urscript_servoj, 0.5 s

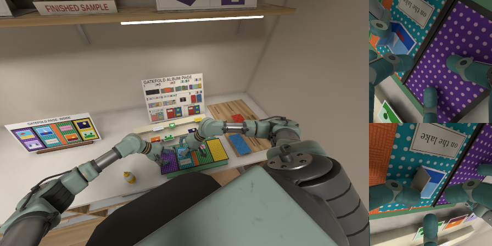R joints 32 58 -61 116 80 -61 -1, 403 -200 43, 21 47 -86, 35 78 52, 31, tips 0 -21 130, 22 13 132, -22 13 132. L joints 54 14 -83 85 99 -64 33, 415 -114 37, -16 -60 -79, -74 60 -31, 44, tips 0 30 146, 26 -15 146, -26 -15 147. Torso joints 492. Base. Head -29 49. Camera 91 -38 685, 58 -31 -75, -48 -88 0
servoj([0.5531, 1.0117, -1.0587, 2.0223, 1.3986, -1.0632, -0.0153]) # right
rq_move(198) # right
set_thumb([0.000, -0.021, 0.130]) # right
set_index([0.022, 0.013, 0.132]) # right
set_middle([-0.022, 0.013, 0.132]) # right
servoj([0.9455, 0.2470, -1.4550, 1.4773, 1.7246, -1.1102, 0.5737]) # left
rq_move(176) # left
set_thumb([0.000, 0.030, 0.146]) # left
set_index([0.026, -0.015, 0.146]) # left
set_middle([-0.026, -0.015, 0.147]) # left
set_torso([0.492])
set_base([0.000, 0.000, 0.0000])
set_head([-0.4981, 0.8502])

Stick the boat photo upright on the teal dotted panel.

servoj([0.4854, 1.0343, -1.0234, 1.9771, 1.4475, -0.8804, -0.2066]) # right
rq_move(190) # right
set_thumb([0.000, -0.029, 0.136]) # right
set_index([0.022, 0.012, 0.133]) # right
servoj([0.9278, 0.2423, -1.4557, 1.4592, 1.7076, -1.0977, 0.5522]) # left
rq_move(159) # left
set_thumb([0.000, 0.037, 0.148]) # left
set_index([0.026, -0.016, 0.146]) # left
set_middle([-0.033, -0.017, 0.148]) # left
set_base([0.000, 0.000, -0.0002])
